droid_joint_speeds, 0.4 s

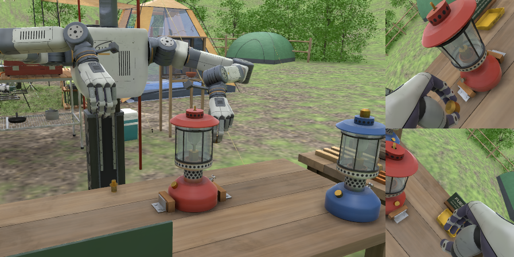R joints 98 48 -89 116 -112 71 -125, 543 -131 301, 0 0 -100, 96 29 0, 17, tips 15 31 124, 21 63 125, 4 63 125, -12 64 122, -28 66 109. L joints 51 69 -60 125 52 -63 41, 491 253 172, 0 0 -100, -96 28 0, 17, tips 15 -28 124, 24 -59 125, 7 -61 125, -10 -43 56, -22 -42 51. Torso joints 697. Base. Camera 1548 -340 524, -87 42 -26, 43 90 2

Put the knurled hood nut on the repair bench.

[0.00, 0.00, 0.00, 0.00, 0.00, 0.00, 0.00, 0.82, 0.000, 0.000, 0.000, 0.000, 0.000, 0.000, 0.000, 0.000, 0.000, 0.000, 0.000, 0.000, 0.000, 0.000, 0.000, -0.54, 0.04, -0.19, -0.26, -0.54, 0.65, 0.08, 0.98, 0.001, -0.014, -0.004, -0.001, 0.006, -0.003, -0.002, 0.006, -0.003, 0.000, 0.000, 0.000, 0.000, 0.000, 0.000, 0.000, 0.000, 0.000, 0.000]
